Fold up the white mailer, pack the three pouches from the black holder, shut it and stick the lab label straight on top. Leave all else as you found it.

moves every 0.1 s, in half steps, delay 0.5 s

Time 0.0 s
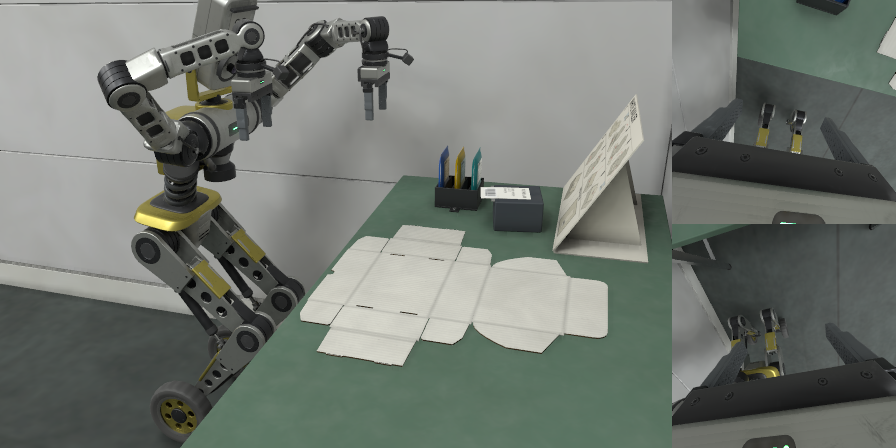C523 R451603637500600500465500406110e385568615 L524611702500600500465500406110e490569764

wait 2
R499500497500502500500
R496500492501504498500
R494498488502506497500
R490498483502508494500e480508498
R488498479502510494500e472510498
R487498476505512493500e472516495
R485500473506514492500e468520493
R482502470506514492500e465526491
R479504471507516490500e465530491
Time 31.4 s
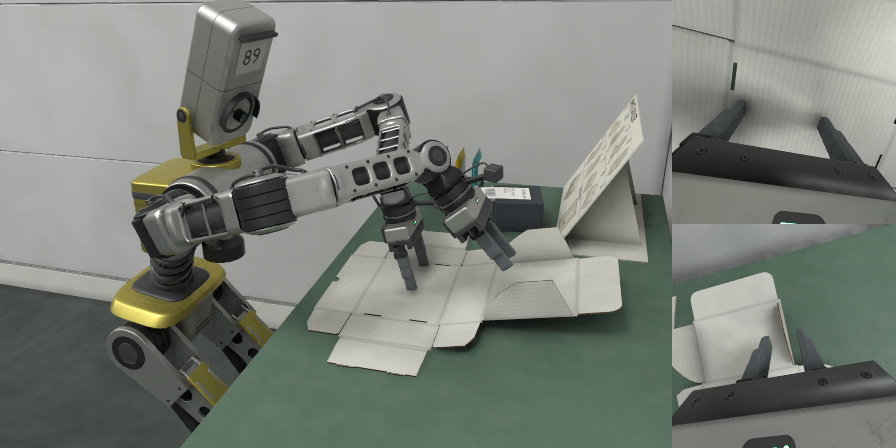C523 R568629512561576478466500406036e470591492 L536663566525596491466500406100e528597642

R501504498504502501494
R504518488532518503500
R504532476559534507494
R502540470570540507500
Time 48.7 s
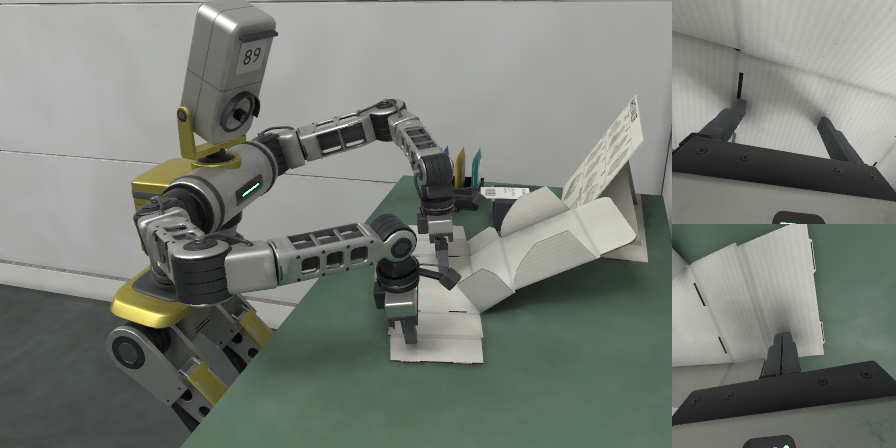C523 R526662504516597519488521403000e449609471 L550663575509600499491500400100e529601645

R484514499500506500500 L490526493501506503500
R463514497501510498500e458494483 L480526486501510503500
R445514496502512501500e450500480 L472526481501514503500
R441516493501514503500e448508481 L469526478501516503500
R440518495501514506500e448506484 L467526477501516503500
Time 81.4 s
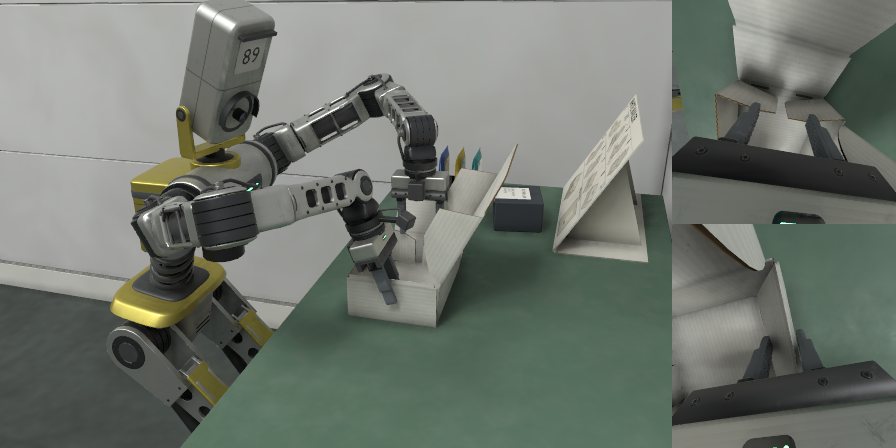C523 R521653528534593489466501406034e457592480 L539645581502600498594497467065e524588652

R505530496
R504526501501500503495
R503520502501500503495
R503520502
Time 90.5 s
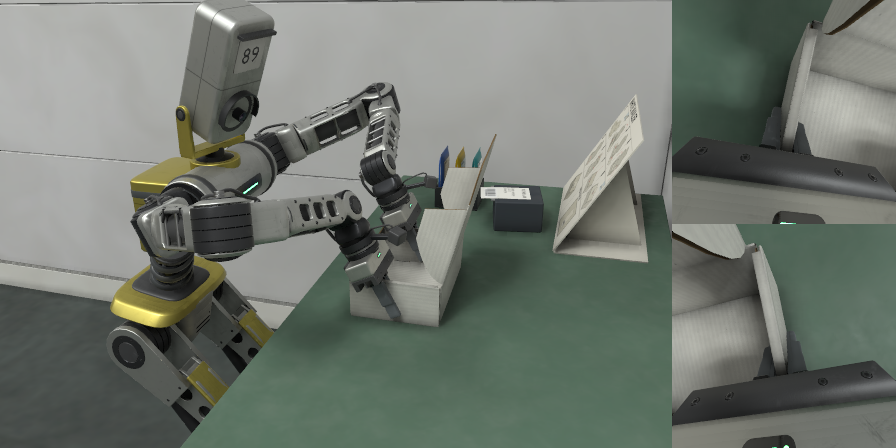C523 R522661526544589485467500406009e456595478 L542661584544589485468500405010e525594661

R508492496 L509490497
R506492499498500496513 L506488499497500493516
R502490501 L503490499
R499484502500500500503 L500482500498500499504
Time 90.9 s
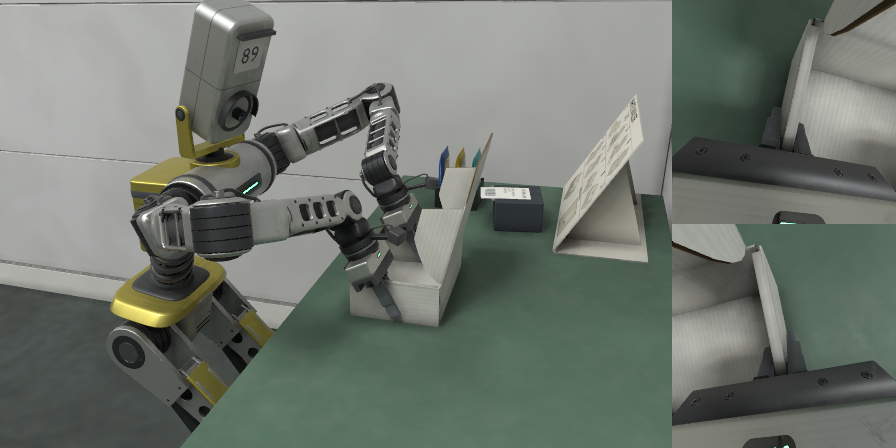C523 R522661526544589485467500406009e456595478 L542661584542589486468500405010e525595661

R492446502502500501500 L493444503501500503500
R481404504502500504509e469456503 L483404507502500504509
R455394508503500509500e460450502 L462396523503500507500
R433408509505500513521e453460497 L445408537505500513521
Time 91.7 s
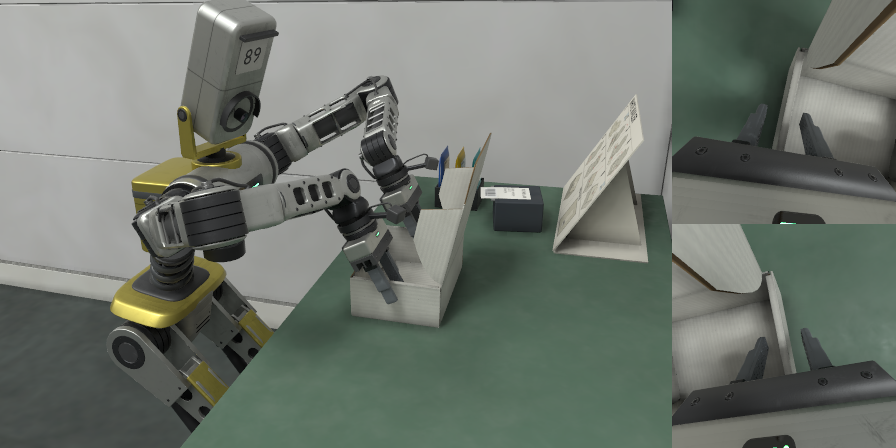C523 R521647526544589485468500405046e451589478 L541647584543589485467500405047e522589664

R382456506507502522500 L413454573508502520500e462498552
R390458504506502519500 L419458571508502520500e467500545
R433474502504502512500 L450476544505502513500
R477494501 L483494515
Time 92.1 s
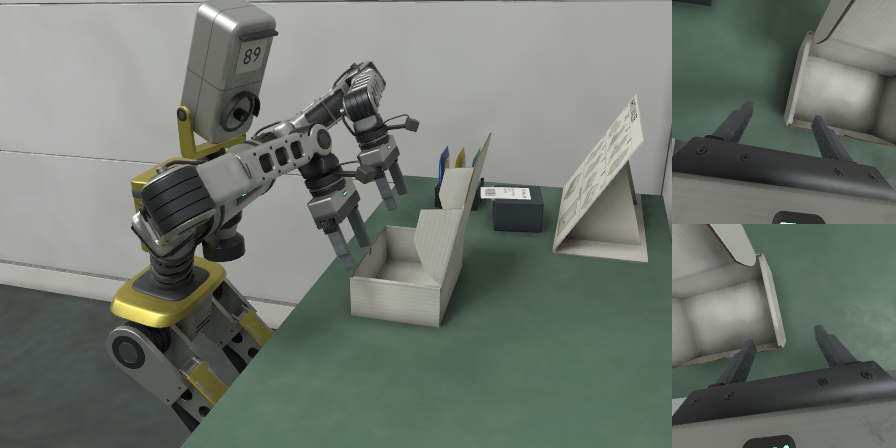C523 R502630528533594489467501406089e439583476 L526630595532594488467500406089e515583673

hold
R500502500501500503500
hold
hold
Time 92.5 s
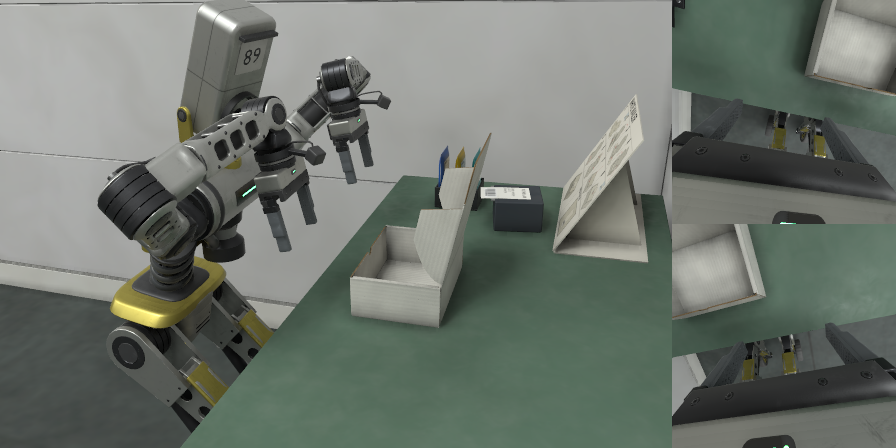C523 R476620529520598493466501406110e426582474 L508620611519598493465500406110e506582685

R500500500 L500500500
R497500501
hold
R500500500
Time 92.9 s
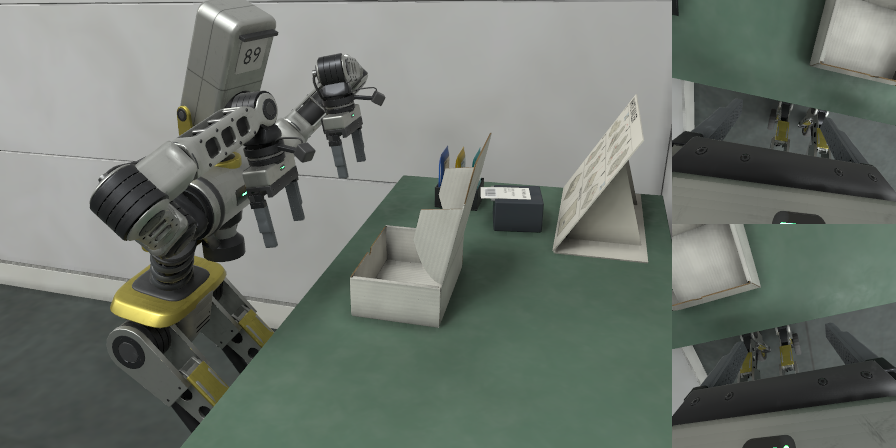C523 R473619529517598494465500406110e425582473 L505619613516598494465500406110e505582686

hold
hold
R516502477497500493500 L513498524488466496500
R535504453496500488500 L524498546476432493500
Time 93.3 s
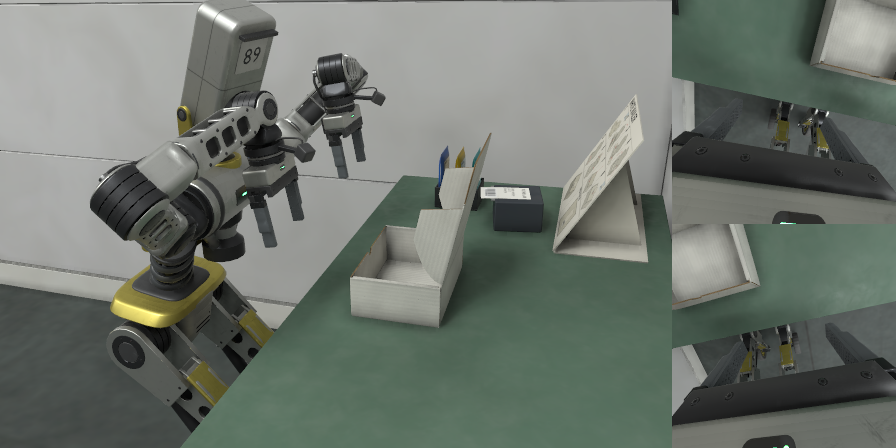C523 R473619529517598494465500406110e425582473 L506619613516598494465500406110e505582686

R541504448495498487500e480526486 L530500555471422492500
R539506447495498487500 L531500553472420495500
R538504446493500485500 L533498554471418492500
R539504447493500485500 L535498558471416490500
R534504458496498488500 L538498565472418488500
R524502468497498491500 L542498570474422485500
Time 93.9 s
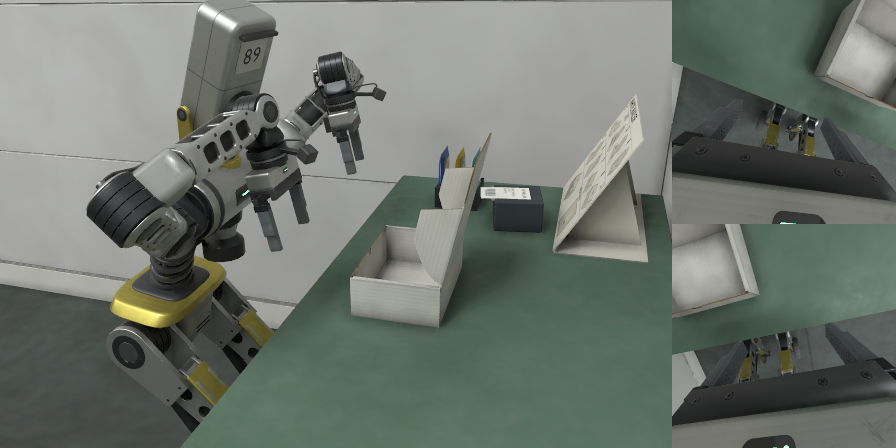C523 R477619524521597493465501406110e424585472 L508619618521597490489492401110e502587692

R514500483 L545500572478426480500
R506500495 L548500575480430479500
L549502573480434479500
L547502569476440481500
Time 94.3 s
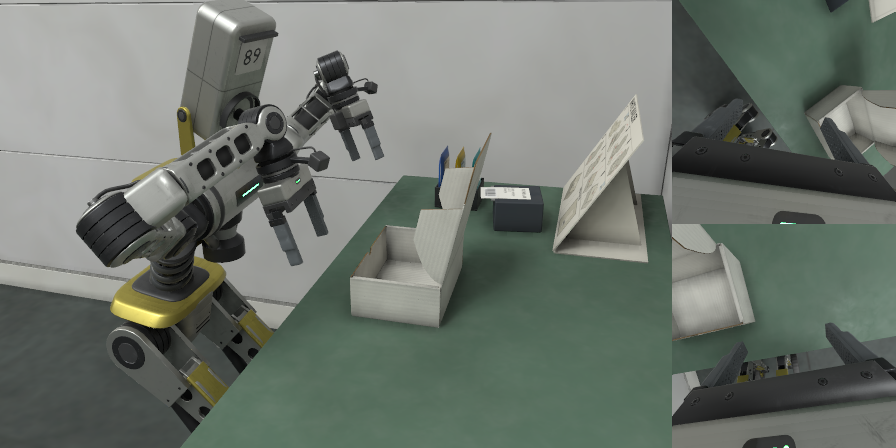C523 R486621512531594489466500406110e420590469 L516618630535592485547469418110e494599703

R500500500 L543506564468446483500
L540510562457450485500
L540516559444456486500e443582509
L538518558433460485500e437596500
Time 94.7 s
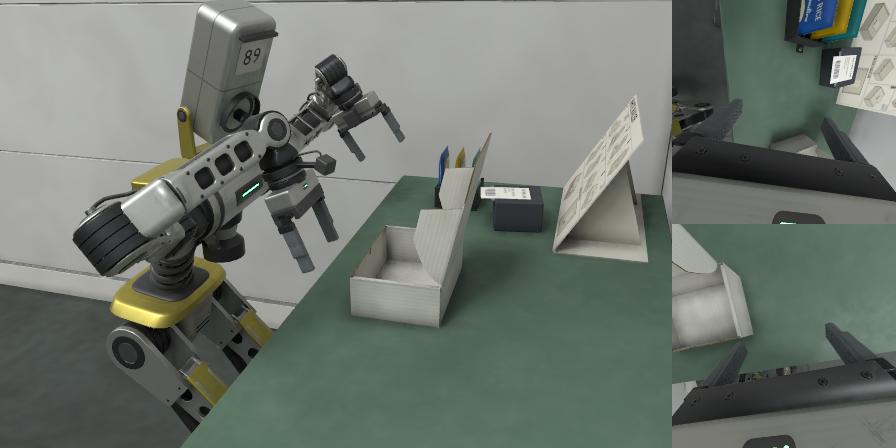C523 R489621508535593488467500406110e419593468 L525618646554584494577448463110e487611710

L536524554424464484500e430606488
L535526551417466484500e427610476
R498500499 L533526544417472484500e435602465
L529526542421476484500e434582462
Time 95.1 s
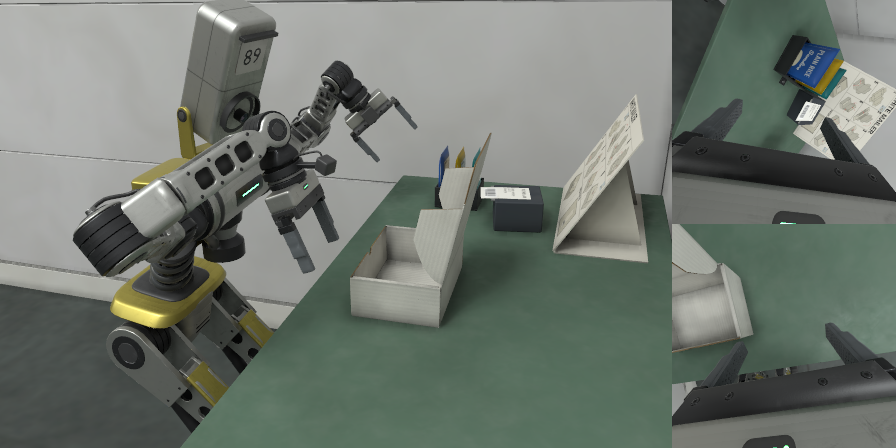C523 R489621508535593488467500406110e419593468 L535620661565576499576436512110e479624713

L528524541423476485500e434566462
R502500501 L523522540427476486500e441552462
L515514525455486491500e465532476
L504504508486496495500
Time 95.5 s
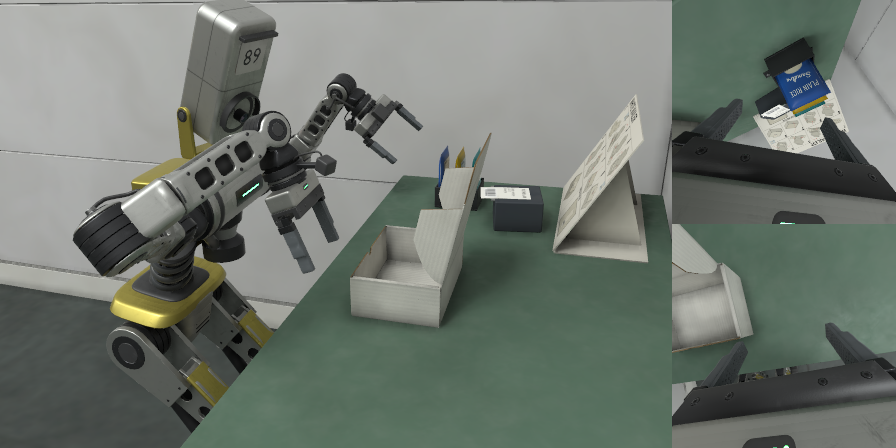C523 R489621508535593488467500406110e419593468 L543625673576562479558452566110e464646711

hold
L500500500
hold
hold
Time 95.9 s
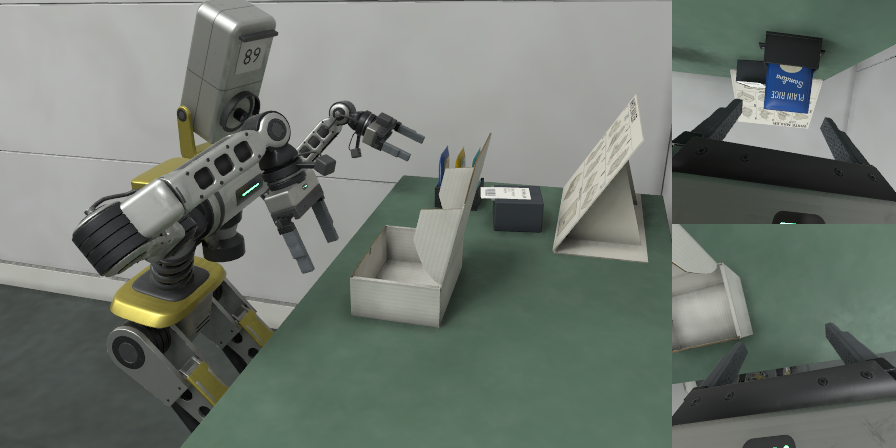C523 R489621508535593488467500406110e419593468 L549630682587535465539495592110e450662702

hold
hold
R498500499 L500498500
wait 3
L537512482500498500500e502474518
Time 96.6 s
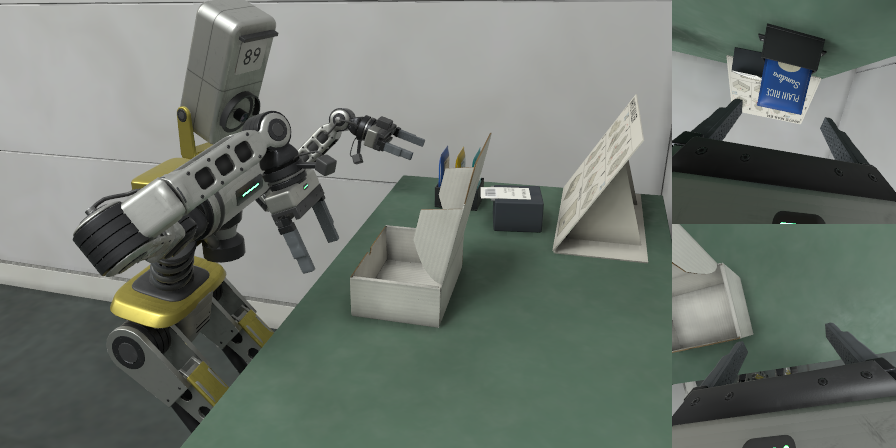C523 R489621508535593488467500406110e419593468 L550631683588531464538500593110e449663701

L572526467500496500500
R500500500 L574530464500496500500
L561522472
L551518479e536484511
L542514485e533490506
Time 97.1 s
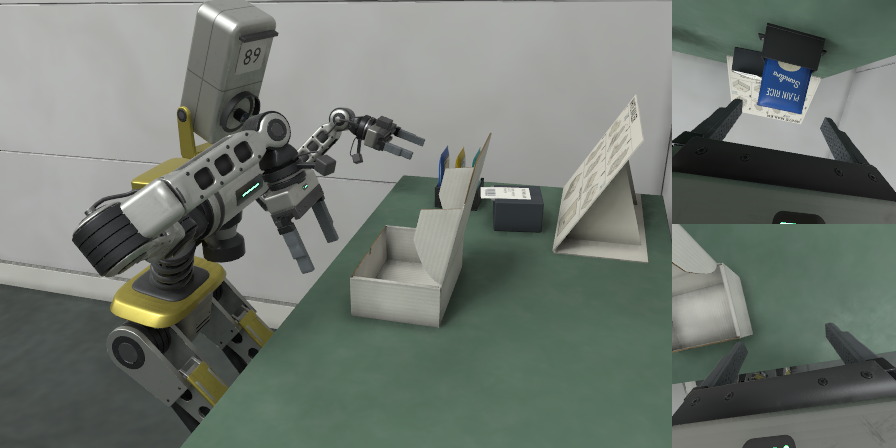C523 R489621507535593488467500406110e419593468 L550630683588531464538500593110e449663701

L523508492
L507502497
hold
hold
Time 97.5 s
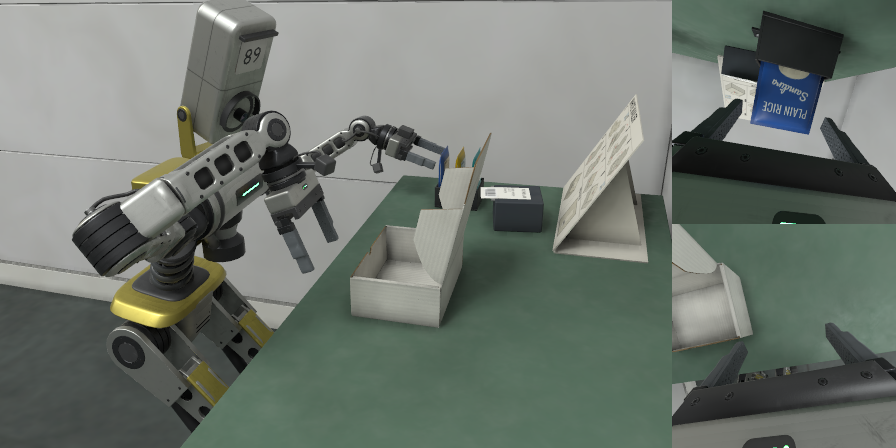C523 R489621507535593488467500406110e419593468 L566636676589531466535500593110e457655707

L499500497
hold
L500500500500500500495
hold
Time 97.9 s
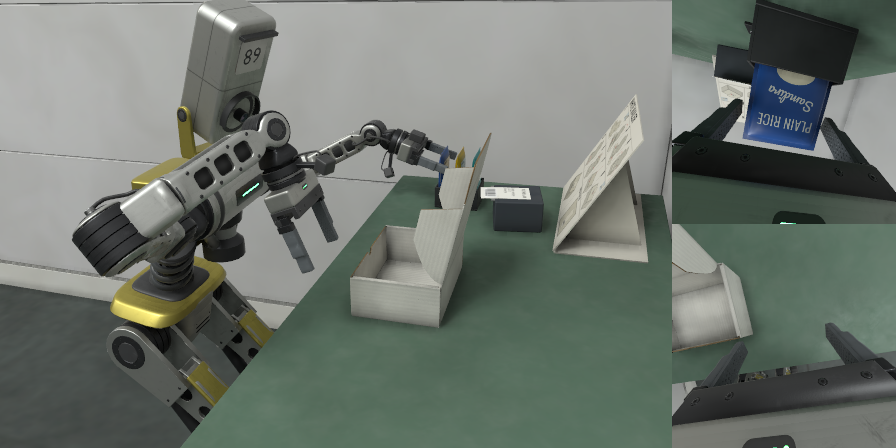C523 R489621507535593488467500406110e419593468 L571638674589531466535500594110e459654707

L501500503500500500496
hold
L500500500500500500495
hold
L500500500500500500495
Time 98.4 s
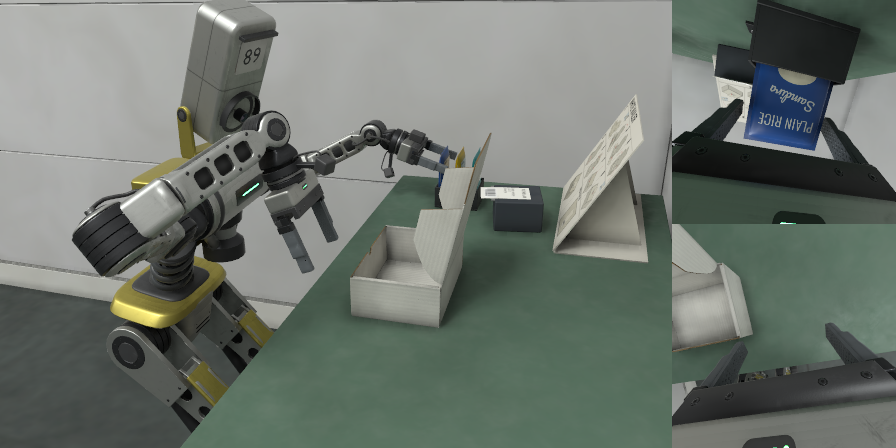C523 R489621507535593488467500406110e419593468 L571638674589531466535500594105e459654707

hold
L500500500500500500495
hold
L500500500500500500495
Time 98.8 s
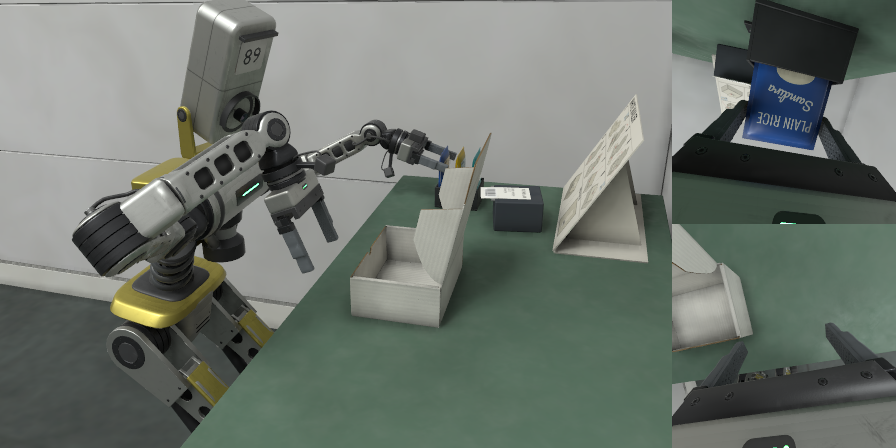C523 R489621507535593488467500406110e419593468 L571638674589531467535500594096e459654707

hold
L500502500500500500495
hold
hold
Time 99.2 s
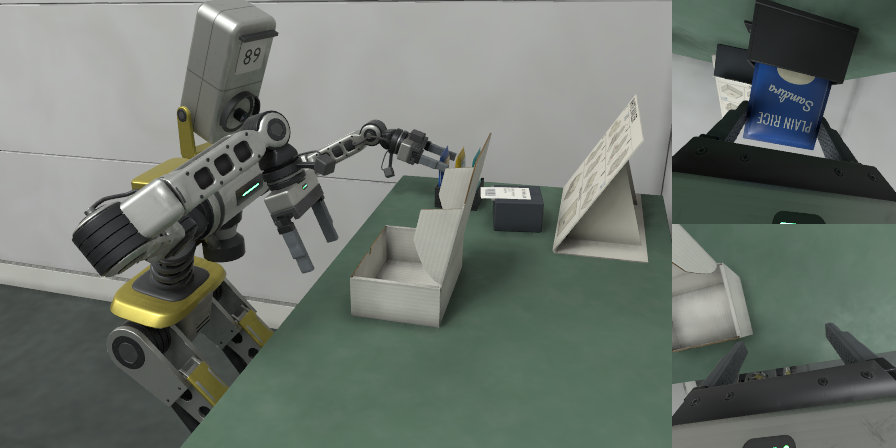C523 R489621507535593488467500406110e419593468 L571638674589531467535500594088e459654707

hold
L499482497500500500505
L501460498
R500500500 L500440500500500500500e525478510
L500434500e530476509
L500428500e532470510
L500432500e525462513
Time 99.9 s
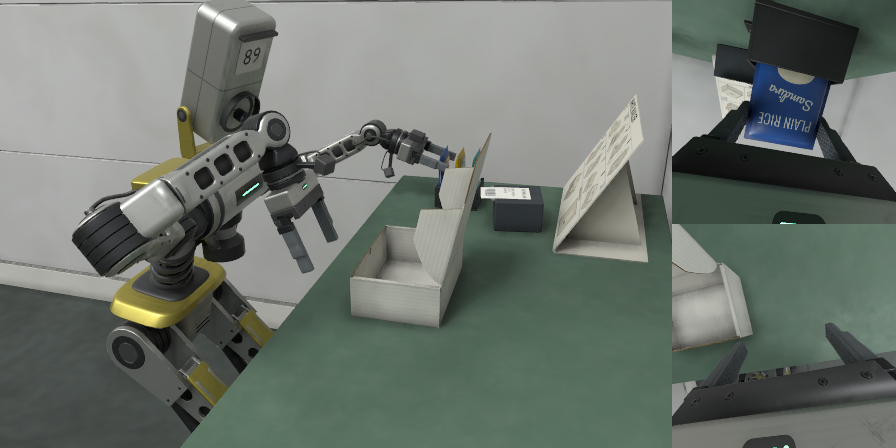C523 R489621508535593488467500406110e419593468 L571637674589531467535500594087e460654708

L500458500e513472509
hold
hold
hold
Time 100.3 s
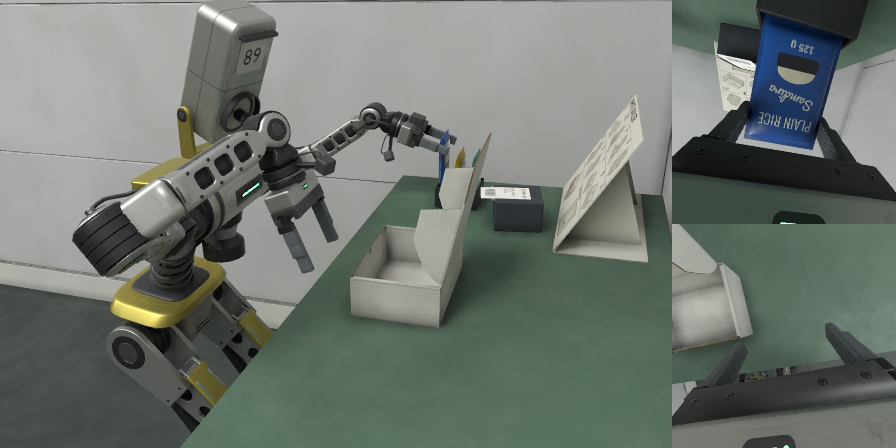C523 R489621508535593488467500406110e419593468 L571625674589531466535500594087e464650709

L473494469525520510500
L444490437548540521500
L434486423557546527500
L434488420557546527500
L433492417557546527500
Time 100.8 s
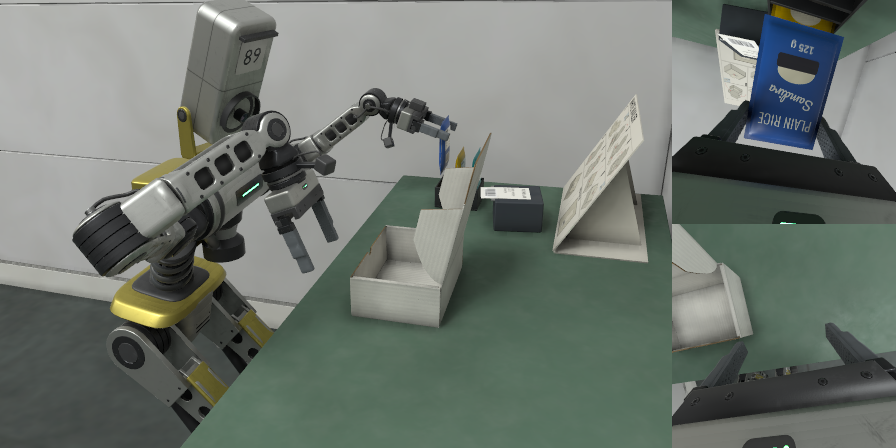C523 R489621508535593488467500406110e419593468 L571617674589531467535500594087e468644711

L435494414555546526500
L444498408552542524500
L453502402547536520500e567392459
L462508396539530517500e564394447
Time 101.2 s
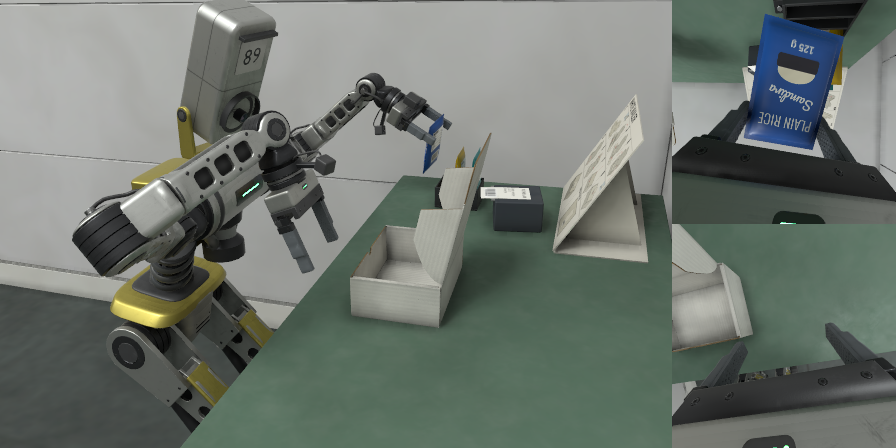C523 R489621508535593488467500406110e419593468 L561616663575553459557481580087e473634713

L467510392536526515500e562394431
L472516386534524514500e564398411
L473516381534524511500e562404390
L472518379534524511500e557416372
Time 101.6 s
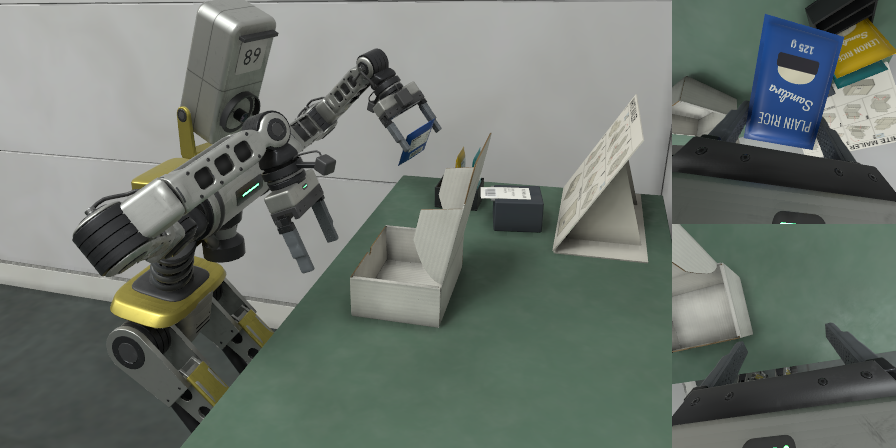C523 R489621508535593488467500406110e419593468 L548614644549580467583468545087e487613710

L473518377533524513500e550430354
L473518377533524513500e540446343
L473516377532524510500e528464337
L475520378531522512500e516484333
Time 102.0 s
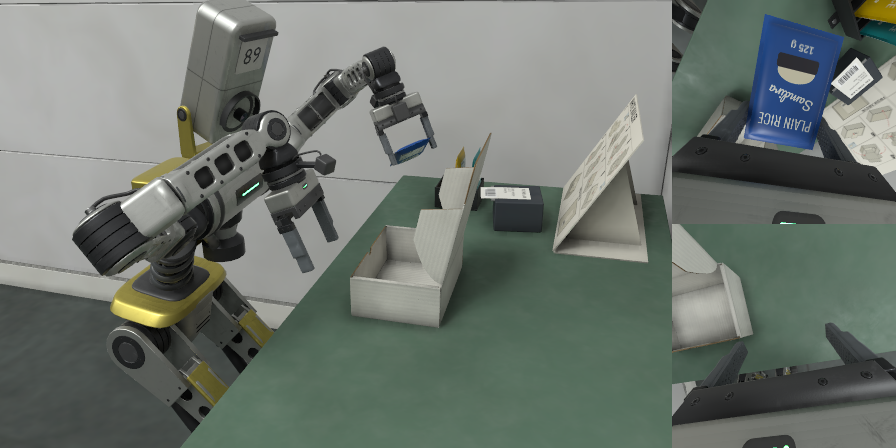C523 R489621508535593488467500406110e419593468 L540617620533593484594470517087e502590694

L476526379528522512500e505504338
L479536383521520512500e499522354
L482548388511516512500e494538372
L489558400504510512500e493550393
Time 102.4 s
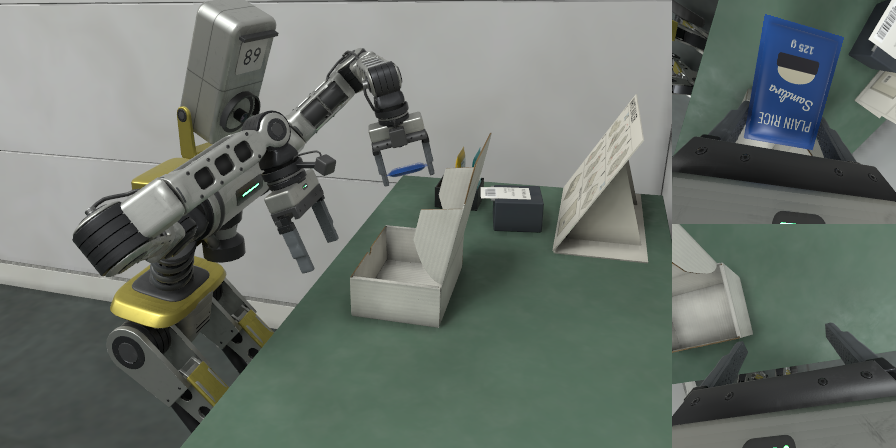C523 R489621508535593488467500406110e419593468 L533621590522597507597479489087e514572653

L494568413501508513500e494554411
L503580443
L508590474499502502500
L510584492
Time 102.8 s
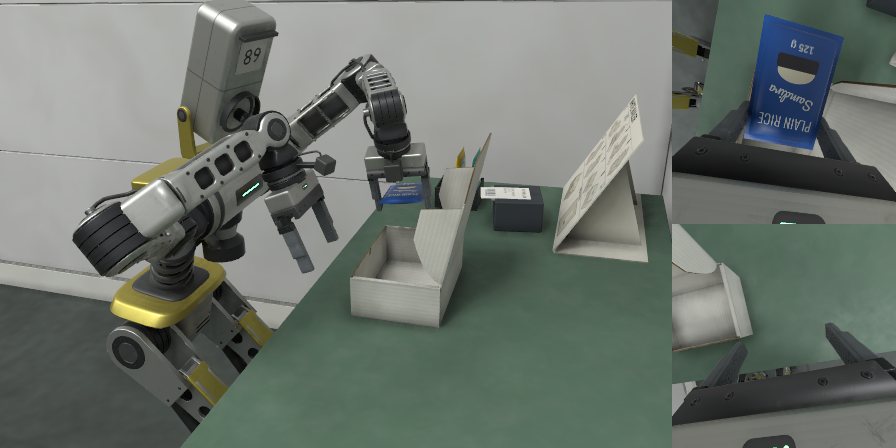C523 R489621507535593488467500406110e419593468 L529627567515596522596491473087e515574627

L507572497
L503562499
L501552498
L500530500
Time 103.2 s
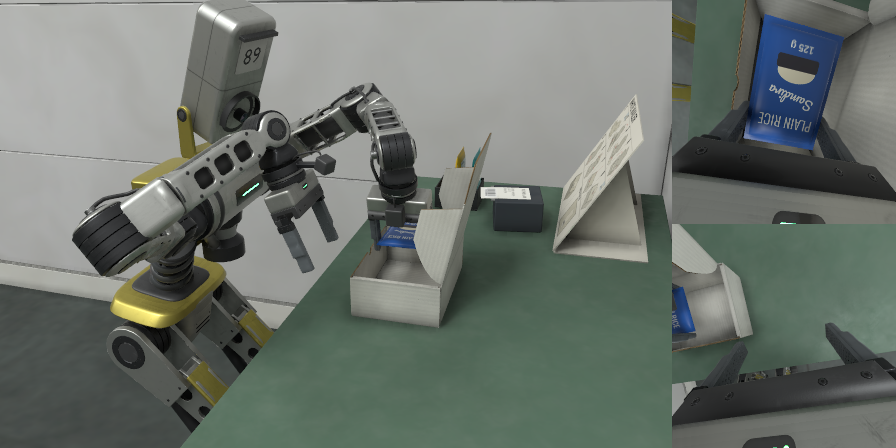C523 R489621507535593488467500406110e419593468 L527642548508597524594500467087e514585607

hold
hold
hold
L502500501500500500510
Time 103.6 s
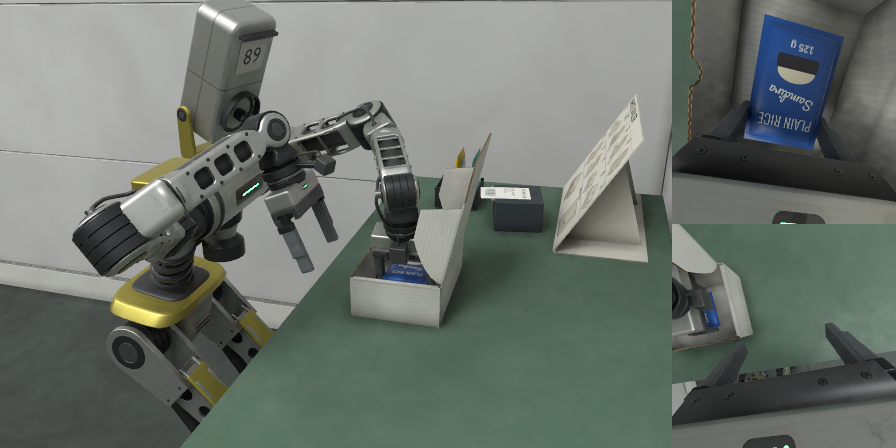C523 R489621508535593488467500406110e419593468 L528659547508597523594500467087e517593605

hold
L500500500500500500511
L500500500
hold
